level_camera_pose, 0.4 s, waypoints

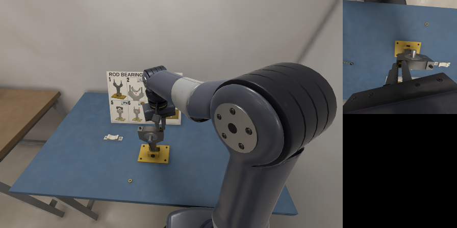R -44 474 394, 1 100 -1, -96 0 -28, 12. Base. Head 2 45. Camera 693, 0 71 70, 100 0 0
R489618349501600499404500472012 B500500500 E500500

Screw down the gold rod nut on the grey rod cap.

R489619349501600499409501541009
